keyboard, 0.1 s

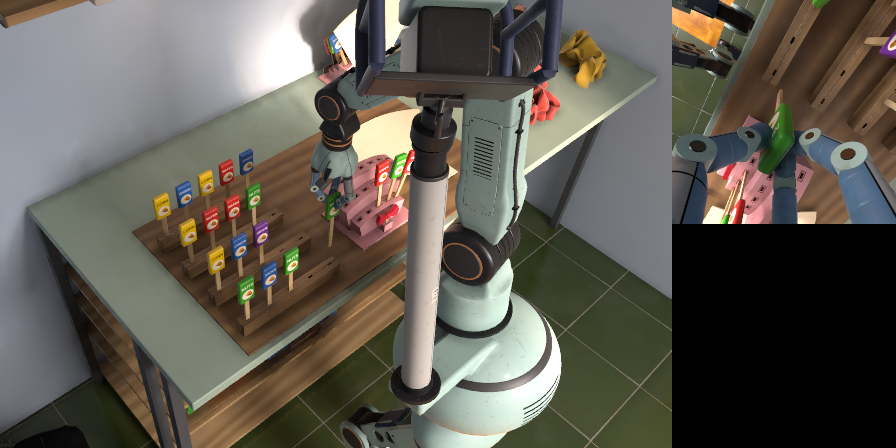R 53 1020 1038, -1 100 -1, -69 0 73, 6, tips 0 -18 147, 5 4 146, -6 4 146. Base. Camera 1242, 4 73 69, 100 -6 0

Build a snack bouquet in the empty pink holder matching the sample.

> d13 r3 w19 i1 l1 x2
